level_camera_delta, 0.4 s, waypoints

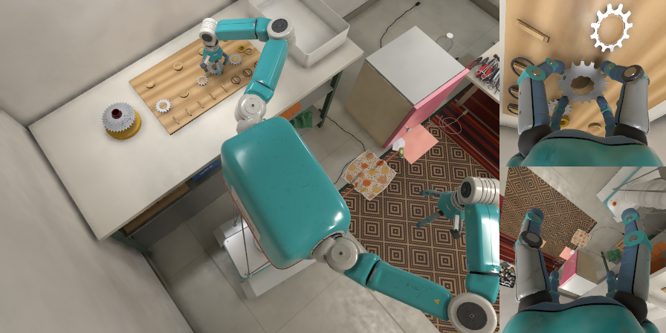R 552 1050 268, 0 100 0, -49 0 87, 126, tips 0 -73 123, 72 0 123, 0 72 123, -72 0 123. L -170 1275 987, 0 100 0, -92 0 -40, 71, tips 0 41 123, 42 0 123, 0 -43 123, -42 0 123. Base. Camera 1332, -1 93 37, 100 1 0

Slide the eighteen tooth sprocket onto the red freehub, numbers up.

R500500500r500500500 L371471412500479500485t500499499i496500500m500504500r503500500 B500500500
